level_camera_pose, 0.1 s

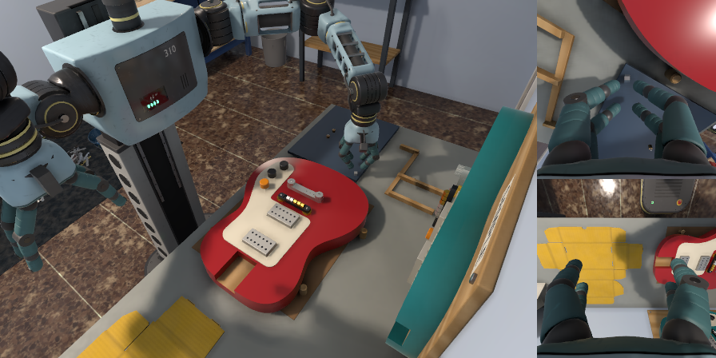R -304 363 298, 0 100 0, 60 0 80, 112, tips 19 -66 131, 19 66 131, -19 66 131, -19 -66 131. L 195 638 694, 0 100 1, -99 0 15, 16, tips 18 16 131, 19 -16 131, -19 -16 131, -19 16 131. Base. Camera 684, -5 71 71, 100 7 0
R424591324500600500560500580112t500500500i500500500m500500500r500500500 L549659423500600501401500515016t500500500i500500500m500500500r500500500 B500500500

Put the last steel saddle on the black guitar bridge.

L549662423500600502401500516020t500502500i500498500m500499500r500502500
